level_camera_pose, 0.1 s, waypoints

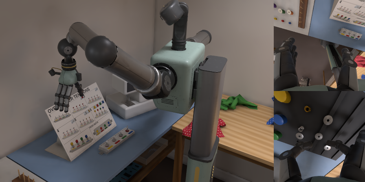R 312 999 2120, -1 100 0, 100 1 -7, 35, tips 0 -27 129, 23 102 130, 0 26 131, -23 96 135. L -267 619 1198, 0 100 0, 40 0 92, 126, tips 0 76 145, 23 -74 147, 0 -74 147, -23 -74 147. Base. Camera 1047, 1 43 90, 100 -2 0
R578750780499600500600501493035t500500500i500500500m500500500r500500500 L433655550500600500540500592126t500500500i500500500m500500500r500500500 B500500500

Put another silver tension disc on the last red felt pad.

R578752780500600501600501492035m500499500r500504496 L433655549500600500540500592126
